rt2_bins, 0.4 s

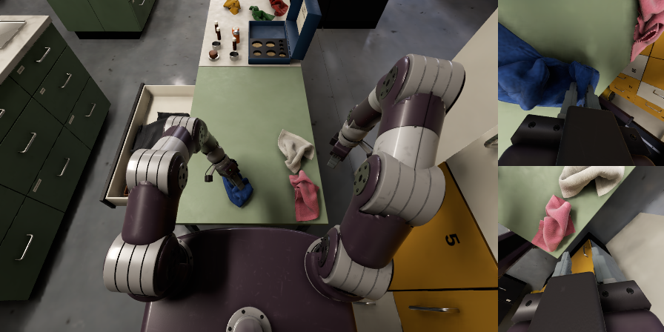R 434 -316 329, 0 0 -100, 77 -64 0, 41. L 406 40 165, -40 -50 -77, -50 -58 64, 18. Base. Head 0 60. Camera 10 -1 1025, 50 0 -87, 0 -100 0

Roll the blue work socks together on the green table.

0 128 128 128 128 128 128 145 134 135 133 149 111 127 190 128 128 128 128 128
